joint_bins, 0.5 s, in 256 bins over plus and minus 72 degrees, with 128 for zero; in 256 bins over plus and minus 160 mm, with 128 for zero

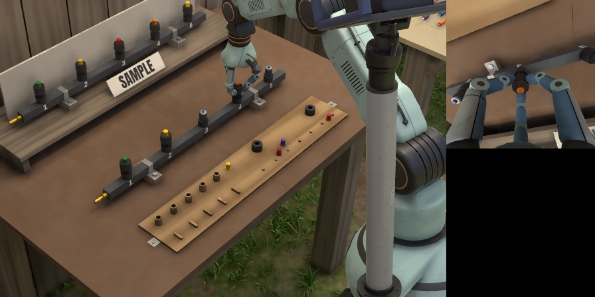R joints 14 39 75 3 57 -57, 566 -139 896, 0 0 -100, 74 68 0, 23, tips 0 -19 146, 17 10 145, -17 11 146. Torso joints 236. Base. Camera -495 1148 2109, 49 -57 -65, -75 -66 2

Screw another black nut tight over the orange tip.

128 128 127 129 129 227 15 128 128 128 128 128 128 128 128 128 128 128 128 128
